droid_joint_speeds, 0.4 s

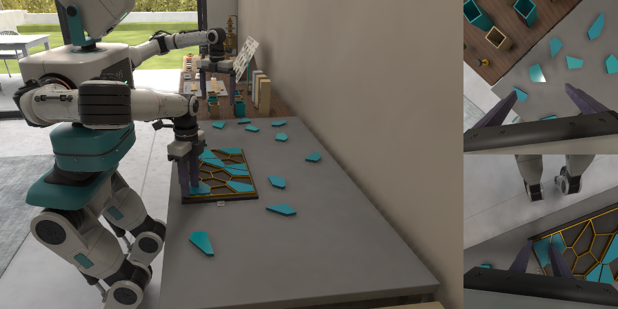R joints 106 37 -113 120 -86 72 98, 375 -138 37, 0 0 -100, 33 95 0, 43. L joints 114 80 -103 108 98 -99 96, 390 420 141, 0 0 -100, 93 -37 0, 128. Torso joints 298. Base. Camera 573 -956 568, -8 89 -45, 100 9 0

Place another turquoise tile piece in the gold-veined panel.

[0.00, 0.01, 0.00, 0.00, 0.00, -0.01, 0.00, 0.54, 0.00, 0.00, 0.00, 0.00, 0.00, 0.00, 0.00, 0.00, 0.000, 0.000, 0.000, 0.000]
